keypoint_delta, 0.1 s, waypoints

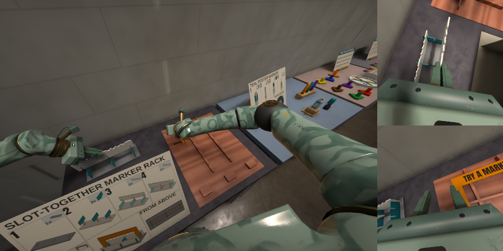R -88 516 471, -39 66 64, 91 16 38, 47. L -396 492 296, 48 81 33, 54 2 -84, 3. Base. Camera 628, 0 72 69, 100 0 0

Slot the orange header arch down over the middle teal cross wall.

R536539512508507501505488511 L498519499496501505501501498 B500500500
